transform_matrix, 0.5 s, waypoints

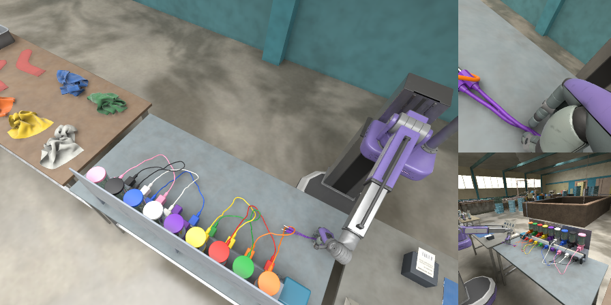R 642 -124 15, 8 -18 -98, -95 -33 -2, 0, tips 15 37 122, 16 62 122, 6 36 87, -8 32 78, -18 32 70. Base. Camera 1222 -362 1309, -50 -26 -83, -54 84 6
matrix: 0.315 -0.945 0.085 0.642 -0.928 -0.325 -0.183 -0.124 0.201 -0.021 -0.979 0.015; gripper: 0.000; thumb: 0.015 0.037 0.122; index: 0.016 0.062 0.122; middle: 0.006 0.036 0.087; ring: -0.008 0.032 0.078; little: -0.018 0.032 0.070
base: 0.000 0.000 0.000

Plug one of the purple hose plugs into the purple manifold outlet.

matrix: 0.308 -0.944 0.118 0.641 -0.930 -0.325 -0.174 -0.124 0.203 -0.056 -0.978 0.015; thumb: 0.015 0.041 0.121; index: 0.016 0.059 0.122; middle: 0.007 0.036 0.087; ring: -0.008 0.031 0.077
